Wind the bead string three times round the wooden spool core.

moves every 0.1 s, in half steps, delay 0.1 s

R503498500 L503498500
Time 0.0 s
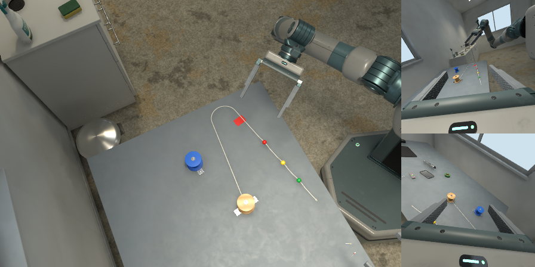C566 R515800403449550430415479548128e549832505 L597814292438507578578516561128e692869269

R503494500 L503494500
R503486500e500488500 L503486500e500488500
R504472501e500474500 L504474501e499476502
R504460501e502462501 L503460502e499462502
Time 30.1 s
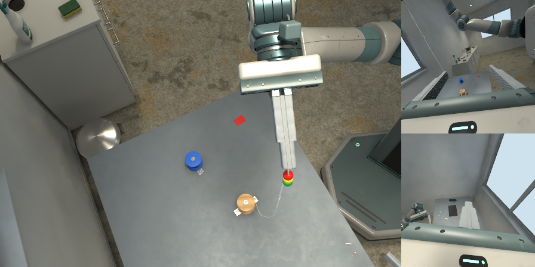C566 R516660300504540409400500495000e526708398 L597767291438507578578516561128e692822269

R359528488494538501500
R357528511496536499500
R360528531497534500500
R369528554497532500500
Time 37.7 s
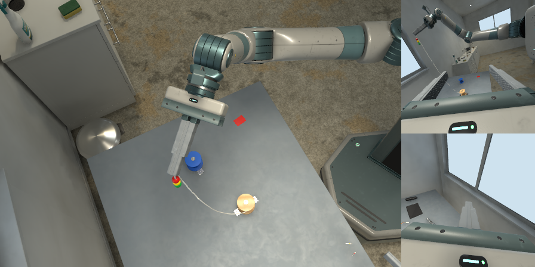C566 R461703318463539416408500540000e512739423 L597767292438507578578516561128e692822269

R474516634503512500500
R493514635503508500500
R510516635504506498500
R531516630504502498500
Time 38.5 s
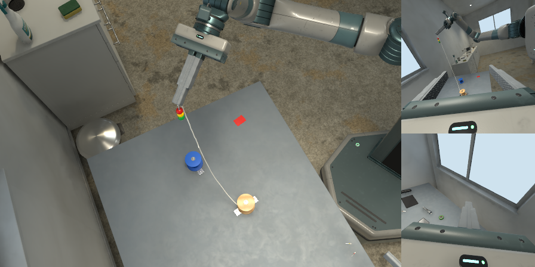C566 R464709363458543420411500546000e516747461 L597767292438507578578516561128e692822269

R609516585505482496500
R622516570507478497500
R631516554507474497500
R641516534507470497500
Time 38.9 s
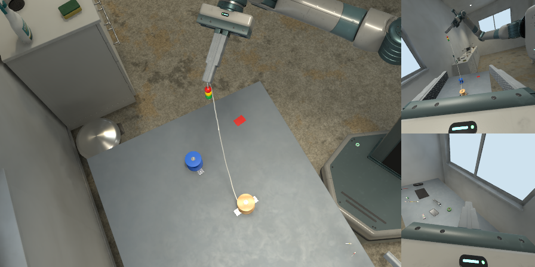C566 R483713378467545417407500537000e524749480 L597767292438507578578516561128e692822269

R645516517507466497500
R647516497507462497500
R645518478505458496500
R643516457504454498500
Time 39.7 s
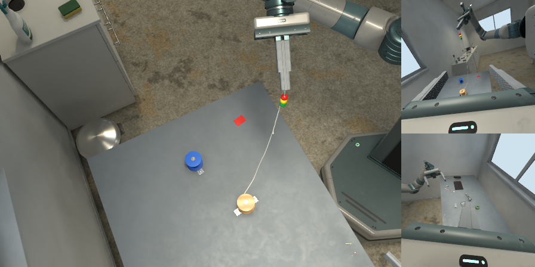C566 R530719370507551414400499491000e528748486 L597767292438507578578516561128e692822269

R586516387501462498500
R567516378500470500500
R550514374498478499500
R533514371497486500500
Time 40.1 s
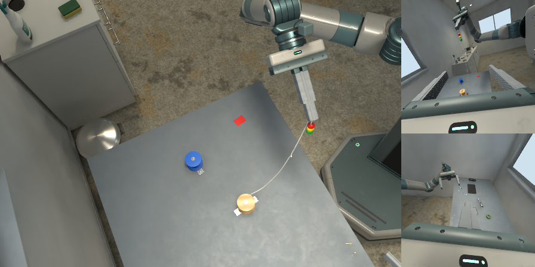C566 R544723350526552418405500470000e517749465 L597767292438507578578516561128e692822269

R515514368496494499500
R495514369496502499500e482504391
R477514371496510499500
R456514375496516499500
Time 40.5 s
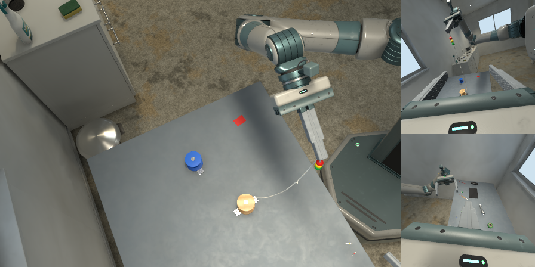C566 R545726327529550419406500466000e512751443 L597767292438507578578516561128e692822269

R440516381496522499500
R422516388496528499500
R410514399494530501500
R405512420494530501500
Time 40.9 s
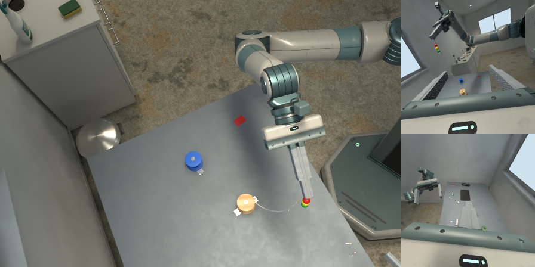C566 R532729303518548414402501480000e511751425 L597767292438507578578516561128e692822269

R408512440494528501500
R423508460497524500500
R441504476497518500500
R466500488499512502500
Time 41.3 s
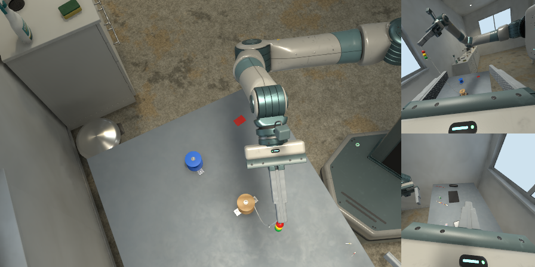C566 R519731294507547412400501493000e511752421 L597767292438507578578516561128e692822269

R485498497
R496498502
hold
hold
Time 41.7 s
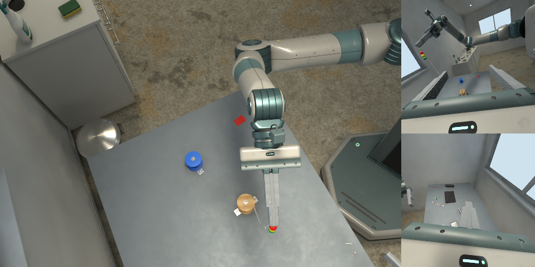C566 R516731293503547412400500497000e511752420 L597767292438507578578516561128e692822269

hold
hold
R502498501
hold
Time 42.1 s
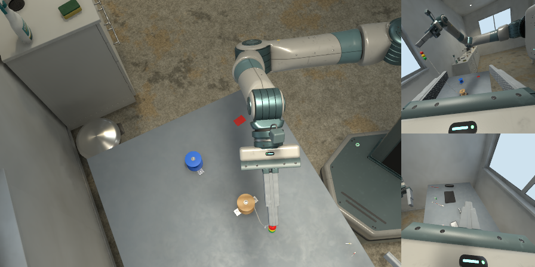C566 R516731293503546412400500497000e511752420 L597767292438507578578516561128e692822269

R500498503
hold
hold
hold
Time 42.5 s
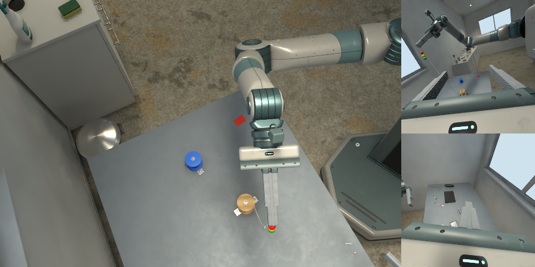C566 R515732293503546412400500497000e511752420 L597767292438507578578516561128e692822269

hold
hold
hold
hold
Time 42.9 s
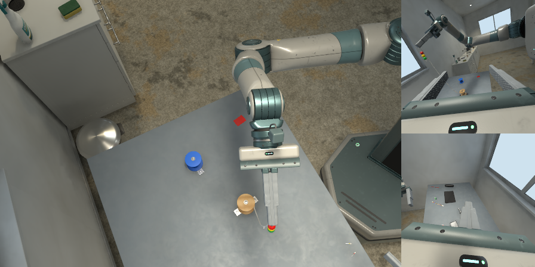C566 R515732293503547412400500497000e511752420 L597767292438507578578516561128e692822269

hold
hold
hold
hold
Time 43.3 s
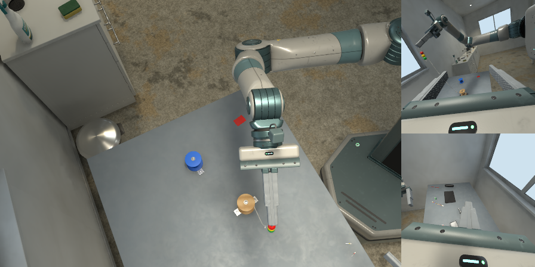C566 R515732293503547412400500497000e511752420 L597767292438507578578516561128e692822269

R482500494498506499500
R454506489498512499500
R414514486497522500500
R385518489497528500500
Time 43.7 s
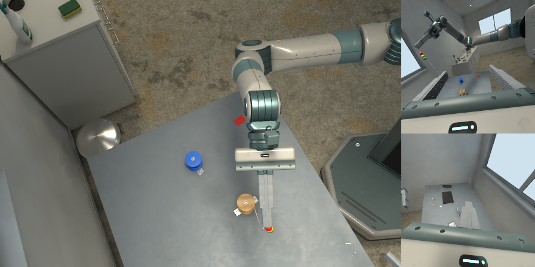C566 R510732292499546411400501501000e511752420 L597767292438507578578516561128e692822269

R370524503499532502500
R367526518499532502500
R370526538499532502500e497508525
R375526551499530502500e497508535
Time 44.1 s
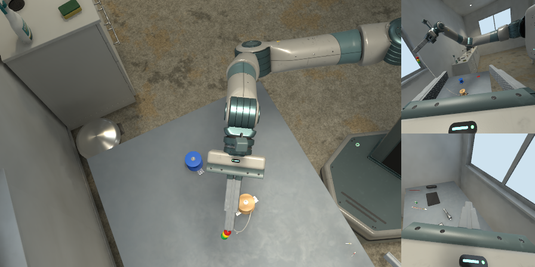C566 R487737293483545412402500519000e511754420 L597767291438507578578516561128e692822269

R384526570500528500500
R392526583500526500500
R407522596500524500500
R419518607500522500500
